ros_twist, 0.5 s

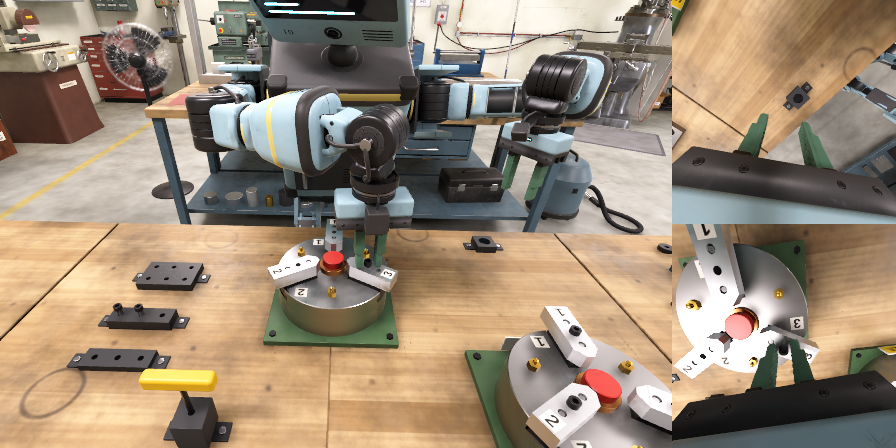R 573 22 126, 0 1 -100, -4 100 0, 19. L 410 345 171, 0 0 -100, -90 -44 0, 44. Base. Camera 1016 -58 480, -84 5 -54, 5 100 2

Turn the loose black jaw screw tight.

right_twist: {linear: {x: 0.000, y: 0.001, z: 0.002}, angular: {x: -0.03, y: -0.01, z: 2.23}}
right_gripper: {position: 0.019}
left_twist: {linear: {x: 0.000, y: 0.000, z: 0.000}, angular: {x: 0.00, y: 0.00, z: 0.00}}
left_gripper: {position: 0.044}
cmd_vel: {linear: {x: 0.000, y: 0.000}, angular: {z: 0.000}}
